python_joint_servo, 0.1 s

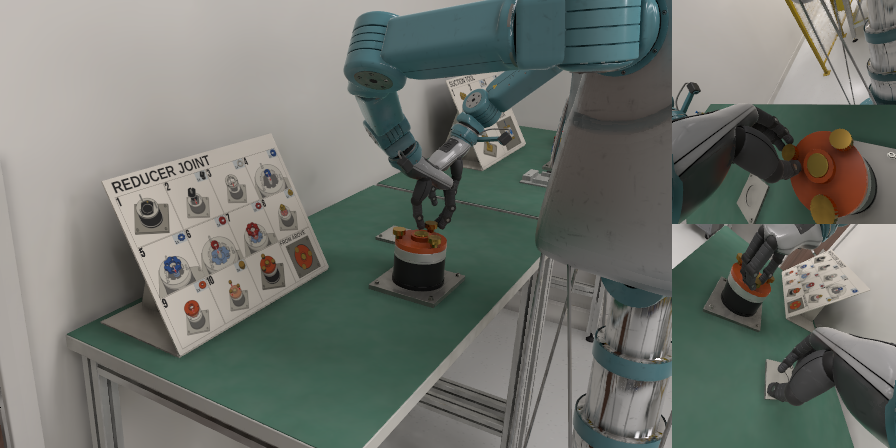R joints 85 22 -134 57 -12 33 91, 528 -145 104, 0 0 -100, 25 97 0, 10, tips 16 29 124, 15 65 126, 7 43 74. L joints 84 14 -122 72 -42 41 96, 421 22 120, 1 1 -100, 36 93 2, 26, tips 15 -26 124, 24 -67 125, 6 -67 126. Torso joints 469. Base. Camera -364 1022 589, 68 -64 -36, -68 -73 3
right.servo_j([1.486, 0.377, -2.341, 0.998, -0.214, 0.573, 1.588])
right.gripper.move(0.010)
right.move_thumb(0.016, 0.029, 0.124)
right.move_index(0.015, 0.065, 0.126)
right.move_middle(0.007, 0.043, 0.074)
left.servo_j([1.464, 0.252, -2.126, 1.248, -0.725, 0.715, 1.675])
left.gripper.move(0.026)
left.move_thumb(0.015, -0.026, 0.124)
left.move_index(0.024, -0.067, 0.125)
left.move_middle(0.006, -0.067, 0.126)
torso.move(0.469)
base.move(0.000, 0.000, 0.000)

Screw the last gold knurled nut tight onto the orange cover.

right.servo_j([1.486, 0.378, -2.341, 0.998, -0.214, 0.572, 1.588])
right.gripper.move(0.011)
right.move_thumb(0.016, 0.028, 0.124)
right.move_index(0.015, 0.065, 0.125)
left.servo_j([1.611, 0.265, -2.363, 1.512, -0.722, 0.218, 2.160])
